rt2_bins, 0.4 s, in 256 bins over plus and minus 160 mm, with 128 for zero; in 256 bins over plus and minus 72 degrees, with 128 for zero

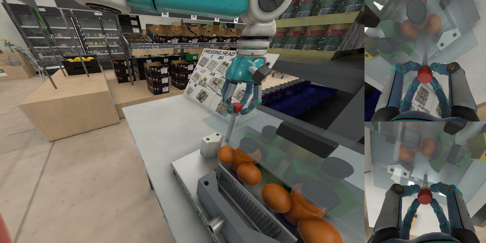R 343 -193 978, -1 0 -100, 56 -83 -1, 31, tips 0 -22 122, 22 0 123, 0 22 122, -23 0 123. L 487 66 974, 0 -1 -100, -91 41 0, 30, tips 0 23 122, 22 0 122, 0 -20 122, -20 0 121. Base. Head 30 34. Camera 153 44 1130, 72 41 -56, 50 -87 0

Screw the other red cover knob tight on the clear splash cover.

0 128 128 139 128 128 128 180 128 126 129 129 128 128 128 129 128 127 128 128 128 128 140 128 128 128 196 128 127 128 129 128 128 128 128 128 128 128 128 128 128 128 128 128
